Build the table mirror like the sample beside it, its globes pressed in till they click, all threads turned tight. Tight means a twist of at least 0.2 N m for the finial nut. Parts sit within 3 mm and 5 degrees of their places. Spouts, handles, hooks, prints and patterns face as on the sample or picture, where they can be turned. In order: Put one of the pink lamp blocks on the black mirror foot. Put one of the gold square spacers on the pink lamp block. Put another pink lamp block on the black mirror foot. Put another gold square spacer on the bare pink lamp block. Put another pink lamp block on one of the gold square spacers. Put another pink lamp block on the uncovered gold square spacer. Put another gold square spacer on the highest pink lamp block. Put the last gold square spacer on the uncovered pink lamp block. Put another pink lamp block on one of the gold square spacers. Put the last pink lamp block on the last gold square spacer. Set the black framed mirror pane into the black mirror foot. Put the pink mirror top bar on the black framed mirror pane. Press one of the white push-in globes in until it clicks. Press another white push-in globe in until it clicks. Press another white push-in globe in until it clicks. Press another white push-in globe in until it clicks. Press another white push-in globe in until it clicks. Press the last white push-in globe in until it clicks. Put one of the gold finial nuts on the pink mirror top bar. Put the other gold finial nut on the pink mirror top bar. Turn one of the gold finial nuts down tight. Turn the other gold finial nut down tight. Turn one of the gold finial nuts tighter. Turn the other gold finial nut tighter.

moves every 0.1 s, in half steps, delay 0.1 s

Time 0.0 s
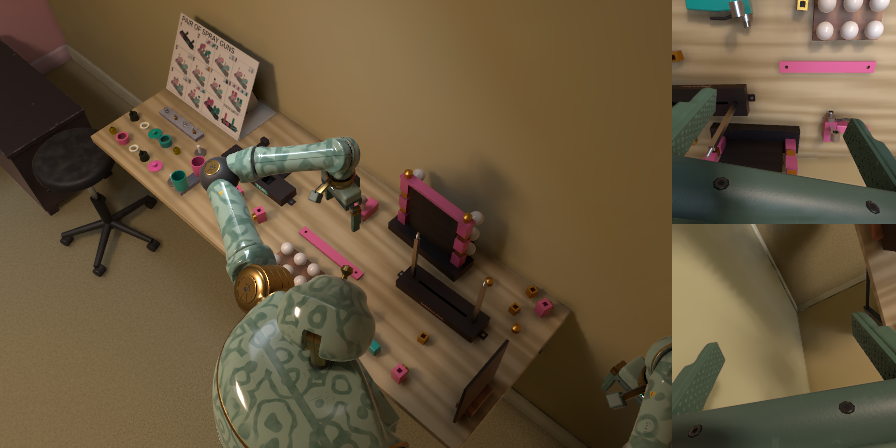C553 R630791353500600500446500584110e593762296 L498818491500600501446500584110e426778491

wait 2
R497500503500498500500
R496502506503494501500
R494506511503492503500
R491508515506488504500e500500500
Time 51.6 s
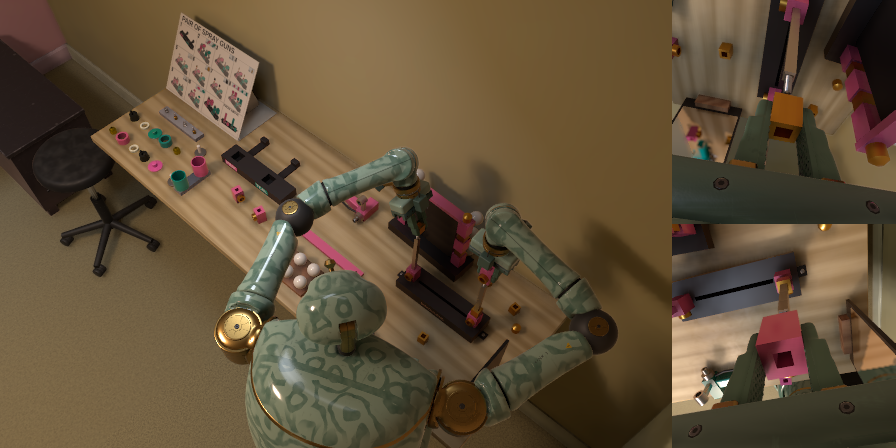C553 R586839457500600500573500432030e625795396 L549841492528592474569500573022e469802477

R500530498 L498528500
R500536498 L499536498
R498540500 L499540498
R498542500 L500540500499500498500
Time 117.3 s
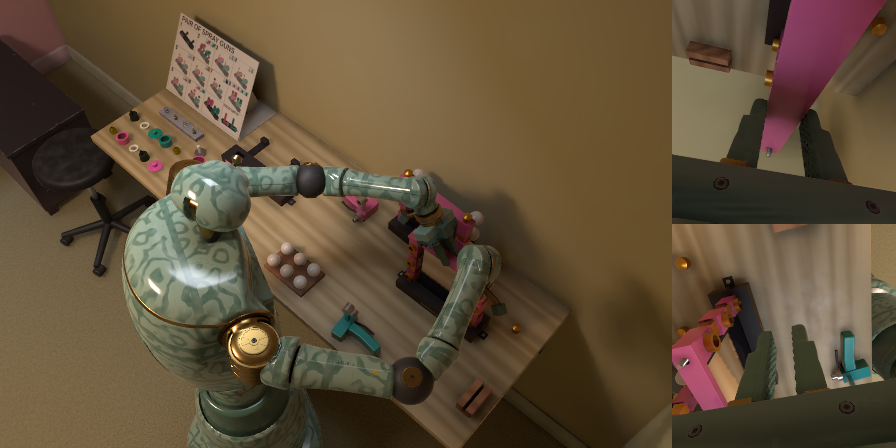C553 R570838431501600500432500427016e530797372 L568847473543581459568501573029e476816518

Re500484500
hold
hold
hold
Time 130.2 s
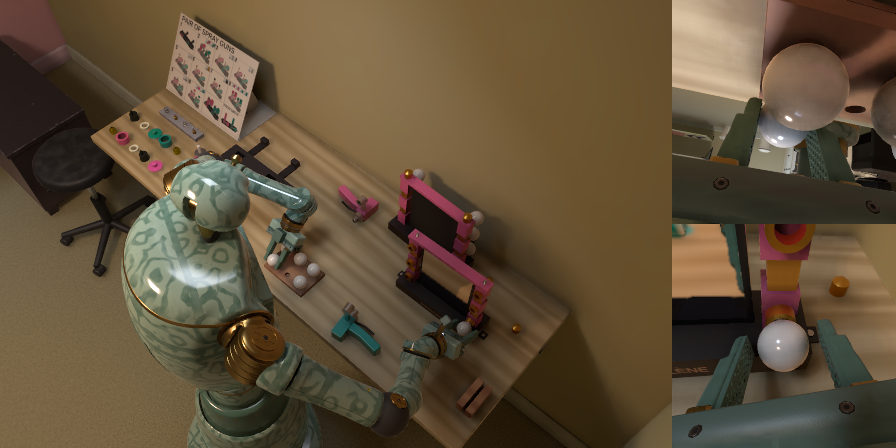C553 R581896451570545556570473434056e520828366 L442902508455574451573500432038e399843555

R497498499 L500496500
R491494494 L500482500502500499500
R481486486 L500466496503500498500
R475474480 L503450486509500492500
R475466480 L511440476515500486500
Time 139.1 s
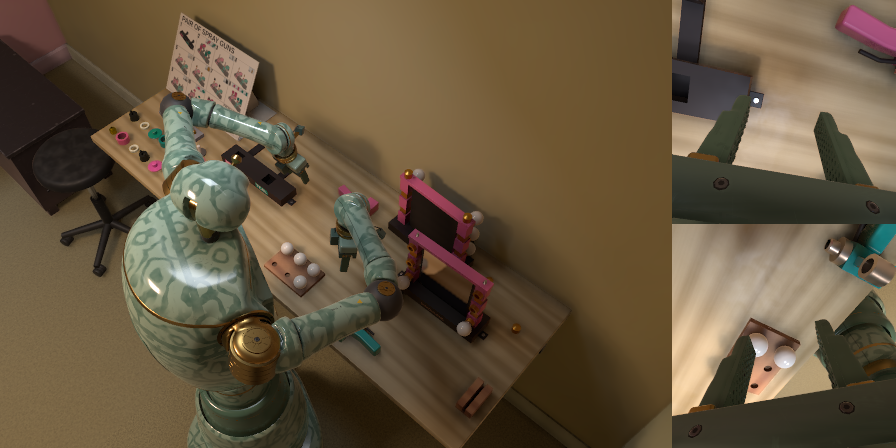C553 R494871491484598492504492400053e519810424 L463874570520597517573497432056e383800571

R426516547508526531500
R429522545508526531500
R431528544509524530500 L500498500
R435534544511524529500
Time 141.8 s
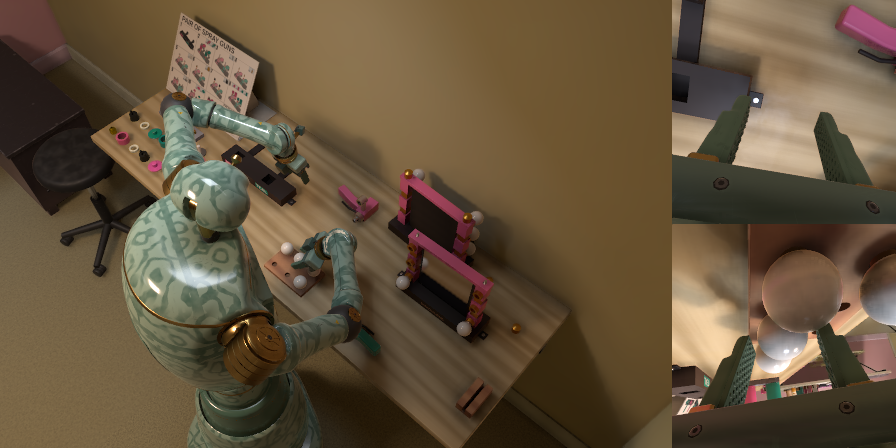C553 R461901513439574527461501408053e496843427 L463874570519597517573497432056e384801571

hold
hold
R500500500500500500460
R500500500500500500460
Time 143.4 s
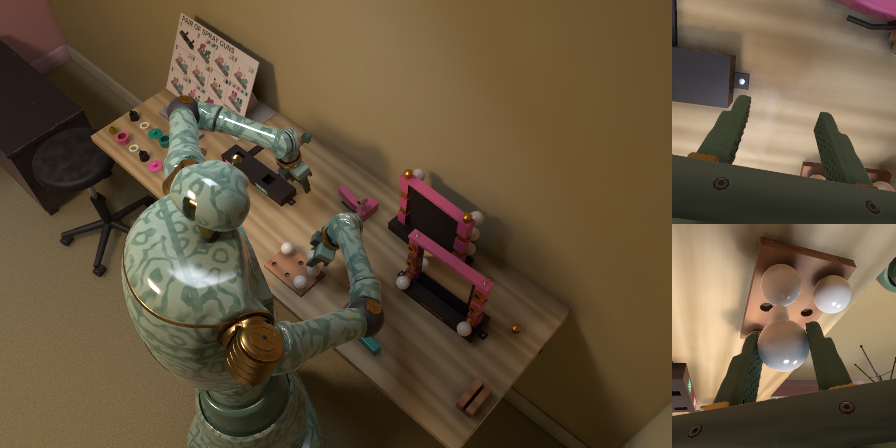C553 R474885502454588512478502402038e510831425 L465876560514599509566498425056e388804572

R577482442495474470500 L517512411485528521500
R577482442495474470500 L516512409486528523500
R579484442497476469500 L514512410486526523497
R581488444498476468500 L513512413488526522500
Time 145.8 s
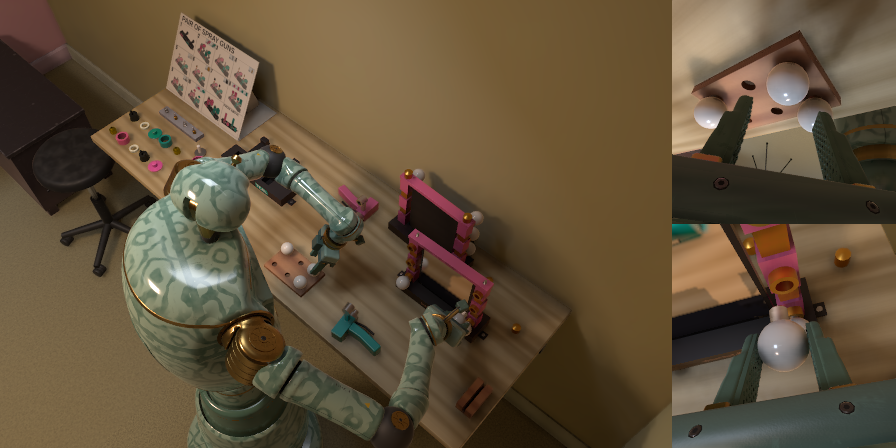C553 R574877447550569552572500430038e521817354 L474892500454589498503500400053e446832550

hold
hold
R497498499500502500500
hold
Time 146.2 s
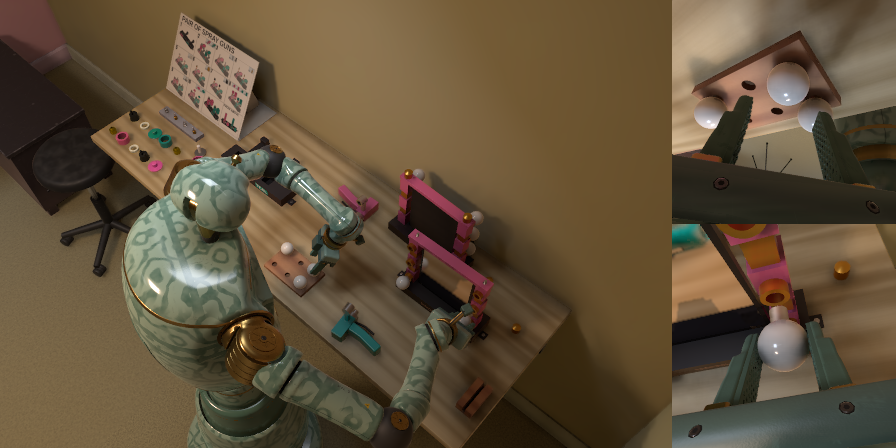C553 R577878447551567555573500432038e520818354 L474892500454589498503500400053e446832550

hold
L497512499
L496526500
L494538499
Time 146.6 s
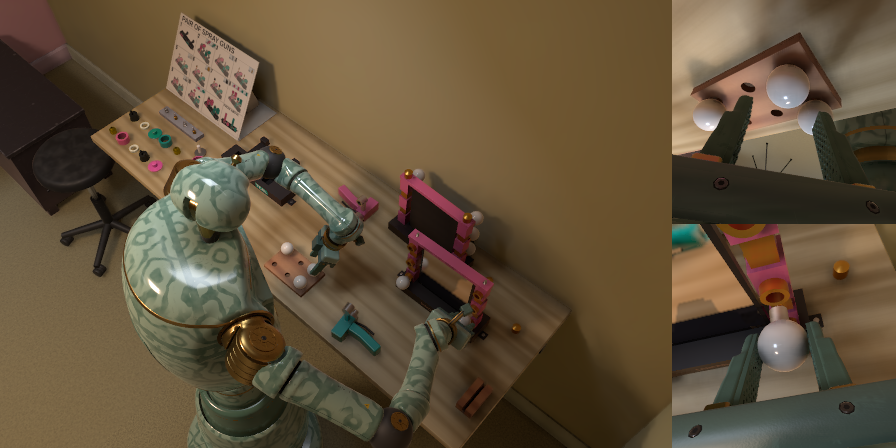C553 R577878447551567554573500432038e520818354 L473894500453588498503500400053e446833549

L494542499499498498500
L494538499
L494528502
L496516500
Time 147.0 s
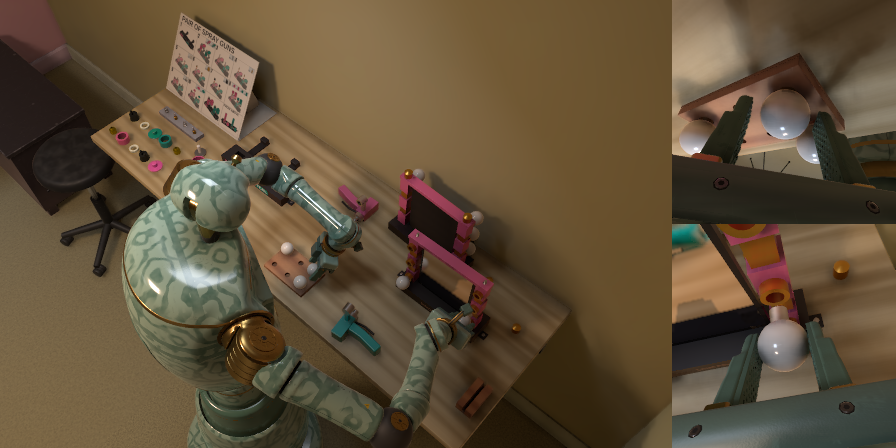C553 R577878447551567554573500432038e520818354 L473902500454589497504499400053e443838547

hold
L499500498
L499500498500500500460
R498500501 L499500498500500500460
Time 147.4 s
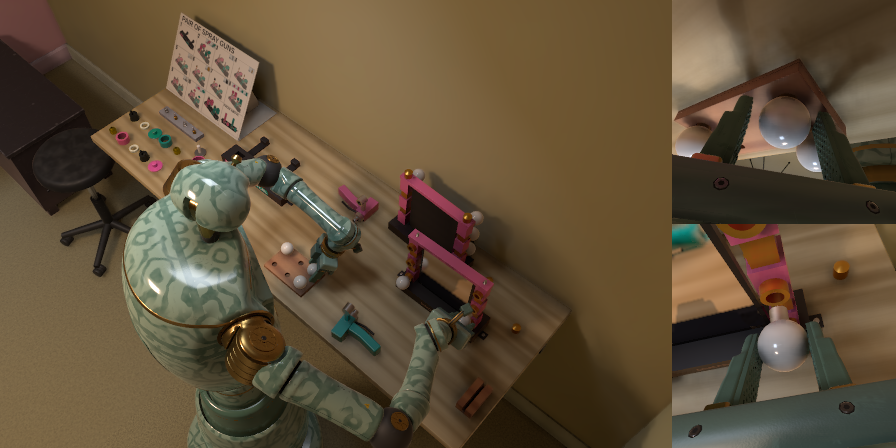C553 R577878447551567554573500432038e520818354 L472903500454589497504499400053e442839547

L500498500500500500460
L500498500500500500490
R500498500 L498496501500500500490
R502498503 L500484500501500497490
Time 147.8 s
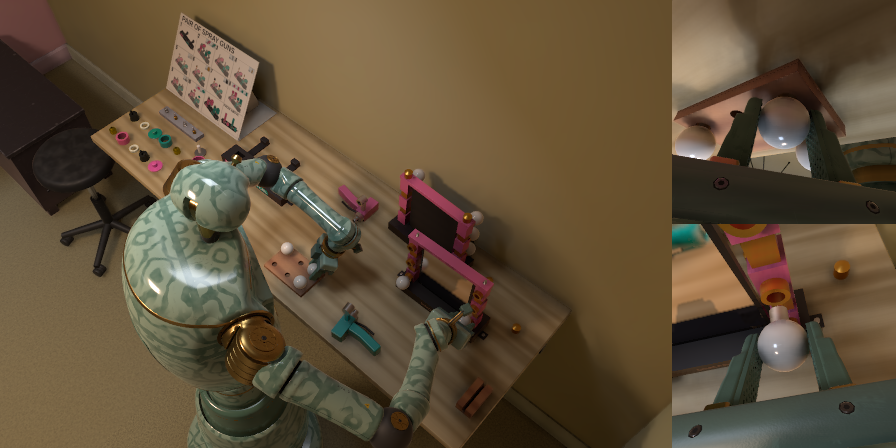C553 R577878447551567554573500432038e520818354 L472903500454589497504499400038e442839547

R505498508 L502468499501498494500
R509500513 L510456496501494490500
R511500514 L519454493501490483500
R513500513 L530460488502488473500
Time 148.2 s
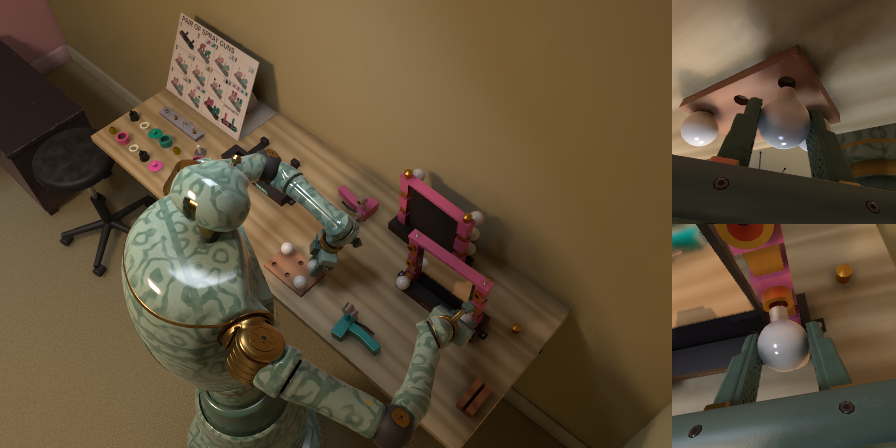C553 R578878449551567554573500432038e521818356 L474896500459591497507499400038e442836549

R513498513 L539466483503484467500
R511498514 L545474481505482466500
R511498514 L548478479505482466500
R514498515 L553482478506484465500
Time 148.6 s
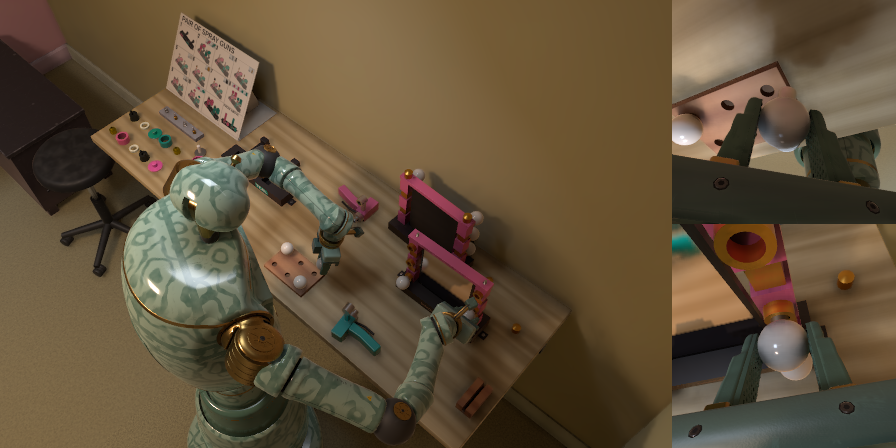C553 R580878451551567554573500432038e522818359 L482889496482598496518499402038e442834551

R515498516 L555484482509484466500
R509498511 L556486483509482466500e510512482
R506498506 L556486483509482466500e510516479
R501498502 L556486483509484466500
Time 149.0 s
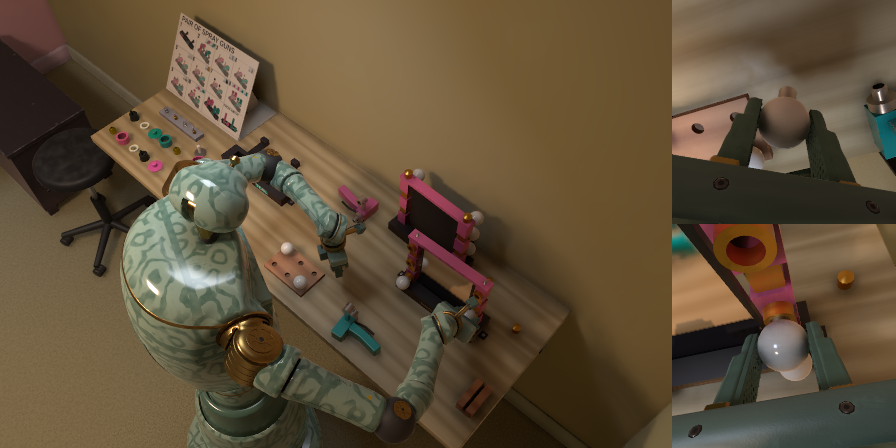C553 R580878451551567554573500432038e523818360 L493886492507600501531499405038e444835549

R497498499 L555486482512484466500
R497498499 L553486483515482467500
R497498499 L552486486515482467500
L552486486515484467500
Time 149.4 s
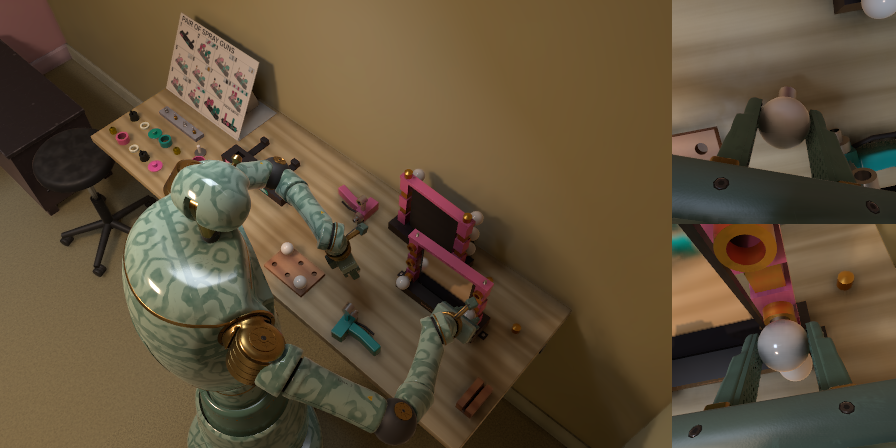C553 R580878451551567554573500431038e523818359 L505883488529595512542498409038e448838543

L552486486516484469500
L552486486518482469500
L552486486518482469500
L551488487518484469500
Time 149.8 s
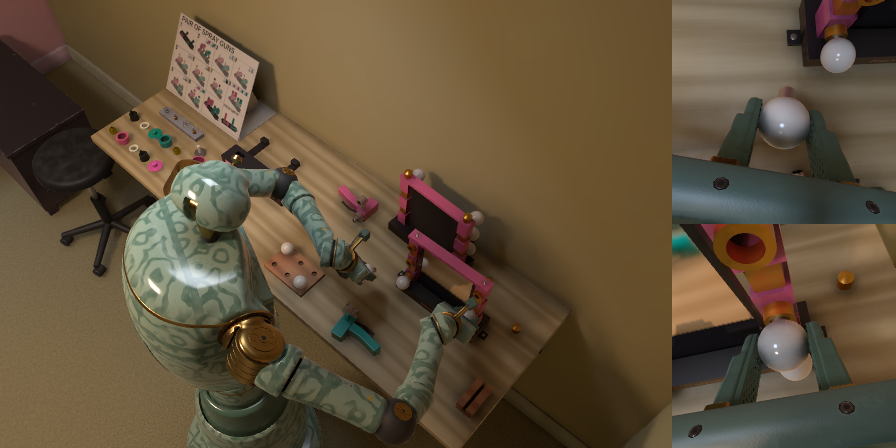C553 R580878451551567554573500431038e522818359 L516880485546584527553498415038e454839535

L549488488519484471500
L550488489522482472500
L551488491522482472500
L549492495523484473500
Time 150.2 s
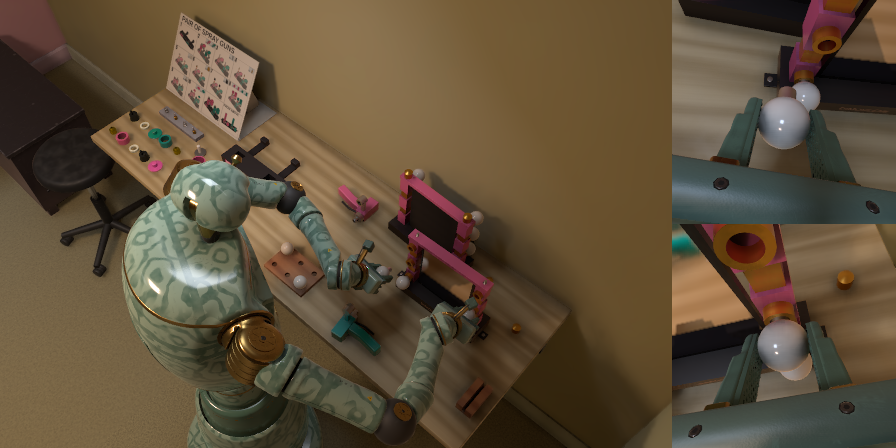C553 R580878451551567554573500432038e522818359 L527878483557568545564497423038e460841524

L547494499523484476500
L539496501520486480500
L528496503515490483500
L515498502508496490500
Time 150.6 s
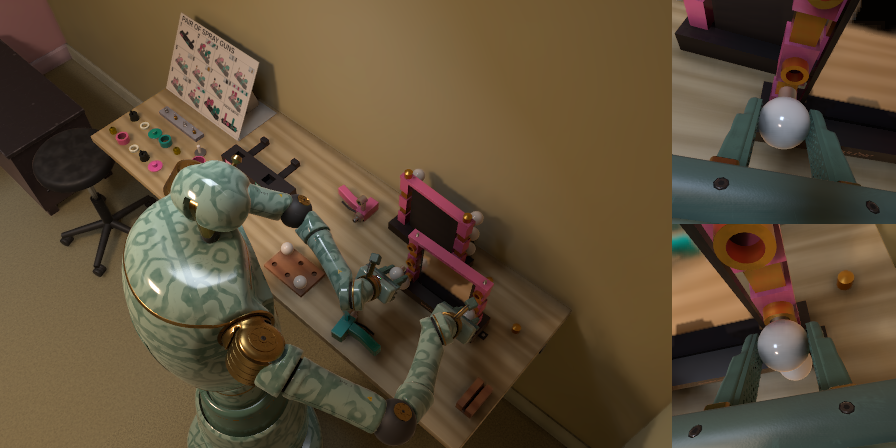C553 R580878451551567554573500432038e522818359 L536877482561551561571497430038e464841512

L504500502
hold
hold
hold
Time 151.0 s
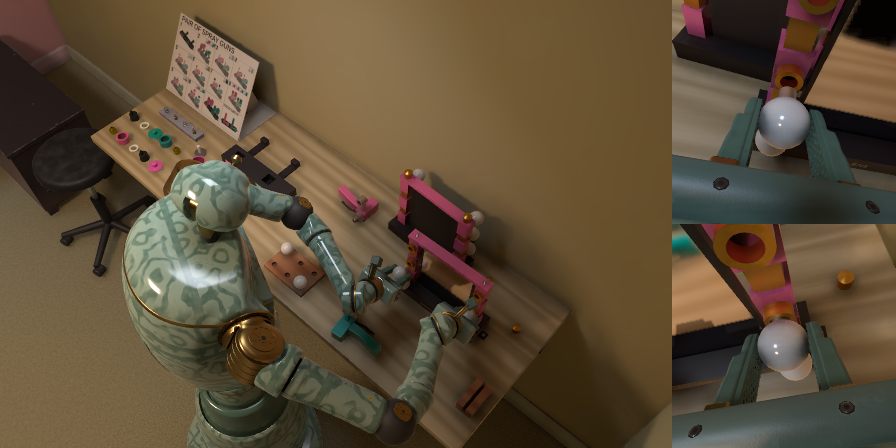C553 R580878451551567554573500432038e522818359 L538877483562548562572497431038e465840510

hold
R497498499500500500518
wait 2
R500500500
R495494496 L501500502
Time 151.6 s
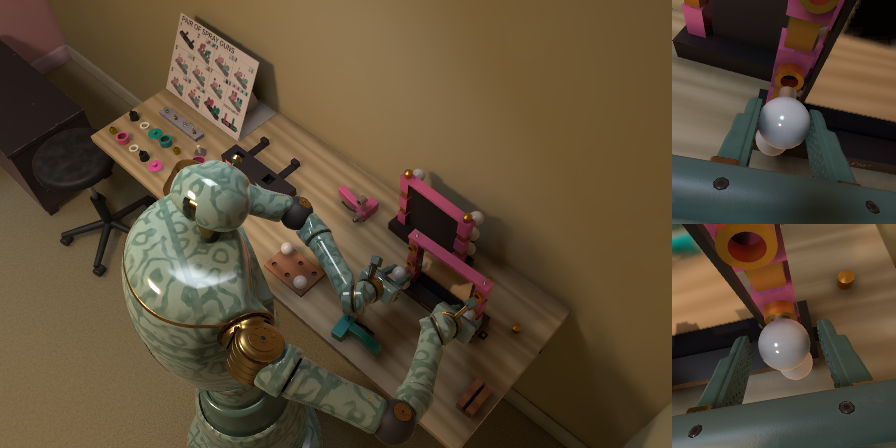C553 R580877451551567554573500432056e522818359 L538877483562548562572497431038e465840510

R487484487 L506500506
R473470479498502501500 L509498511
R458464475494506506500 L510498512
R448466481492512510500 L511498514
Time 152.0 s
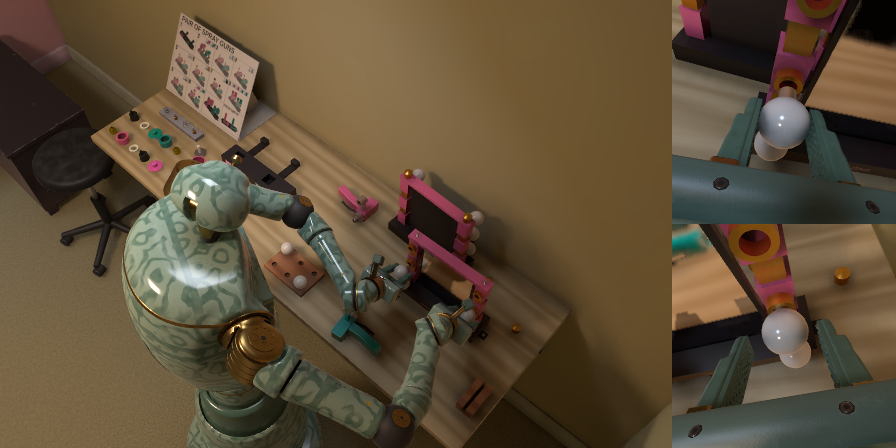C553 R576874448551568553572500431056e521816355 L539877484562548562572497431038e466839510

R442476492489516512500 L512498516
R448486500489514512500 L513498517
R463492502492510510500 L512500516
R477494501494506506500 L512498516
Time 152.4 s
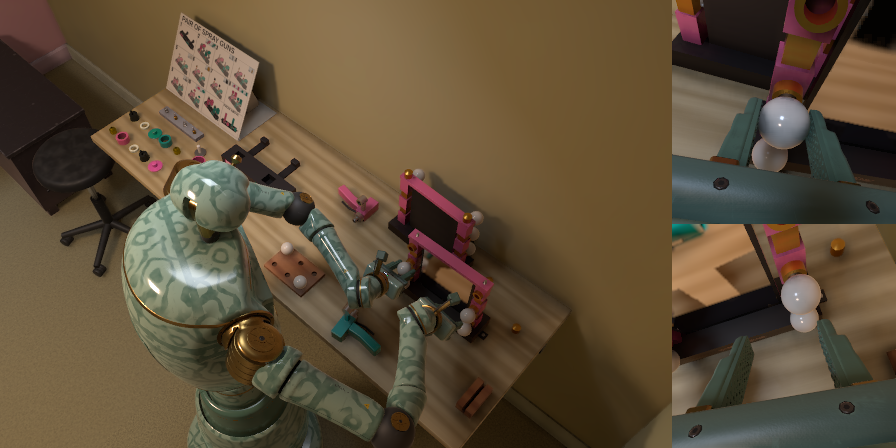C553 R565869446550575543565500424056e521814353 L541877487562548562572497431038e467838511

L515500516502498499500
L512500516
L508500509
L503500505
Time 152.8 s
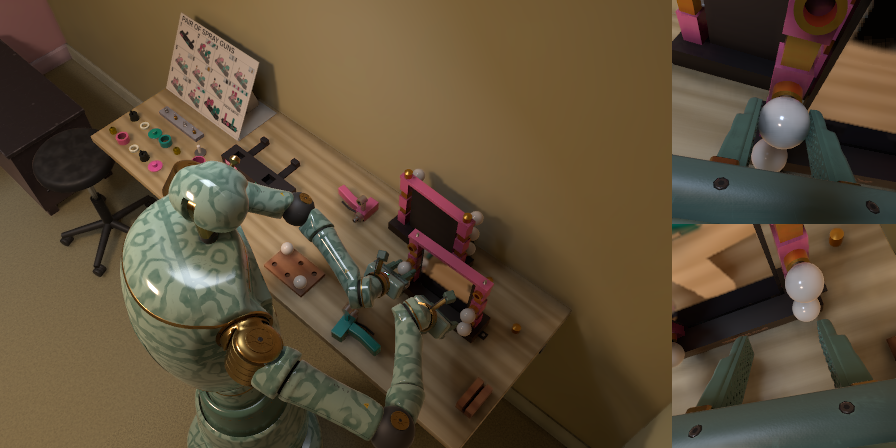C553 R563869445550576541564500423056e522813353 L542877487561548562572497431038e467837511

L498500501
L496500498
hold
hold
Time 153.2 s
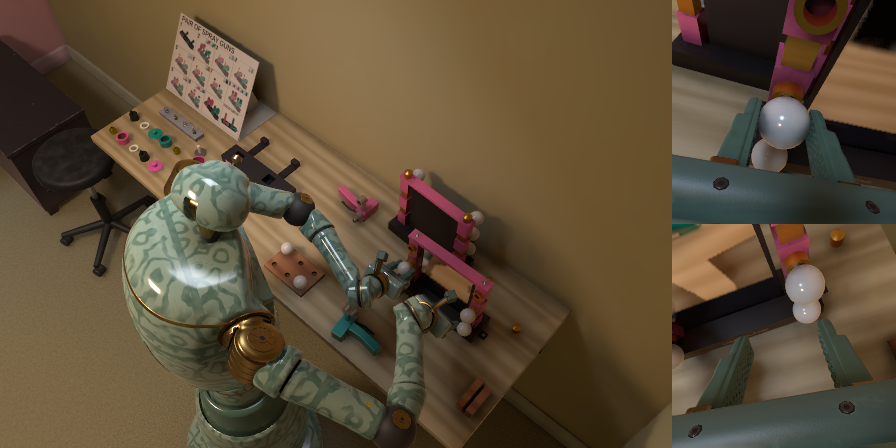C553 R564869446549577541564500423056e522813354 L541877487562547563572497431038e467838511

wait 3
L497500499
hold
hold
L496500498e508486502
Le522468505
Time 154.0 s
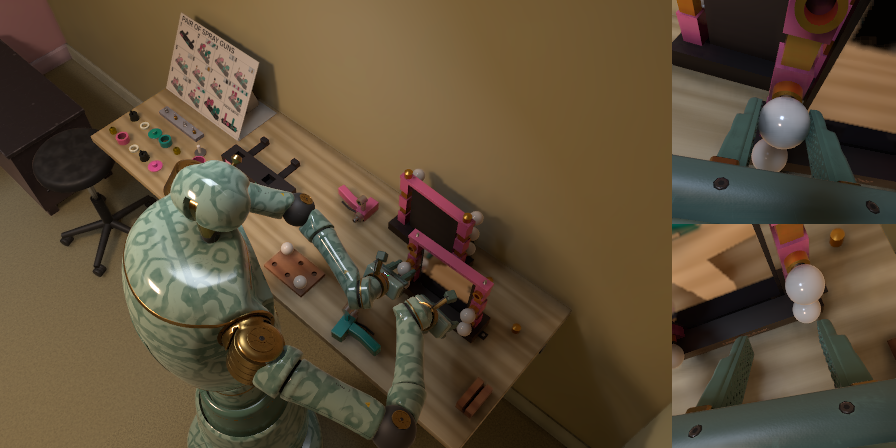C553 R564869446549577541564500423056e522813353 L541877487562547563572497431038e467838511

L496498498e529454505
Le532448501
L499498498e530444495
Le522456493
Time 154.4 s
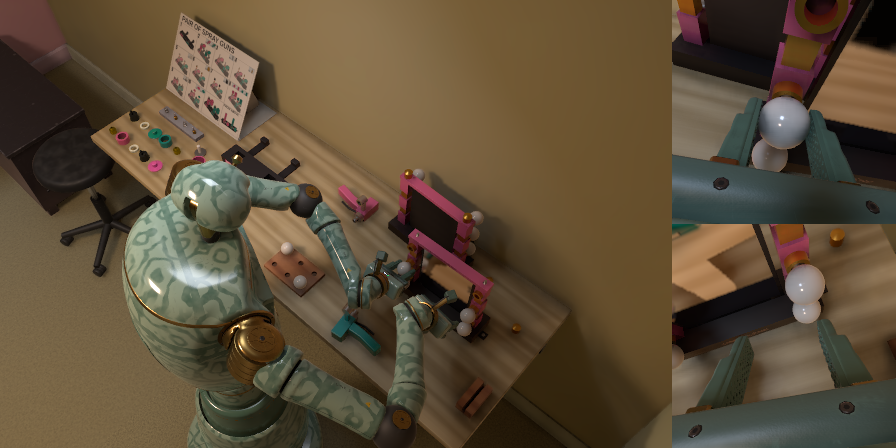C553 R564869446549577541564500423056e522813353 L541877486562548563572497431038e472830512

hold
L497498499
hold
hold
